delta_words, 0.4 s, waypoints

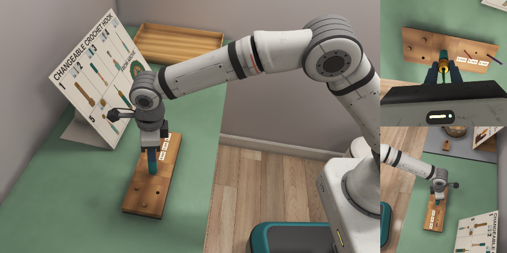R -72 668 519, 0 100 0, -10 0 100, 24. Camera 1590, 4 73 68, 100 -5 0

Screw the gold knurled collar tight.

R right 1 down 3 ccw 30 open 15
